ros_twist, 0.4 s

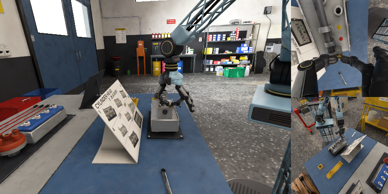R 495 329 173, 0 1 -100, -93 -37 0, 6, tips 0 -16 158, 30 106 170, 0 13 160, -30 106 170. Base. Camera 149 944 465, 60 -73 -33, -78 -62 -3

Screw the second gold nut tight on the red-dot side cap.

twist: {linear: {x: 0.000, y: -0.001, z: 0.009}, angular: {x: 0.00, y: 0.00, z: 0.08}}
gripper: {position: 0.003}
thumb: {thumb_x: 0.000, thumb_y: -0.003, thumb_z: 0.002}
index: {index_x: 0.000, index_y: 0.000, index_z: 0.000}
middle: {middle_x: 0.000, middle_y: 0.007, middle_z: 0.003}
ring: {ring_x: 0.000, ring_y: 0.000, ring_z: 0.000}
cmd_vel: {linear: {x: 0.000, y: 0.000}, angular: {z: 0.000}}
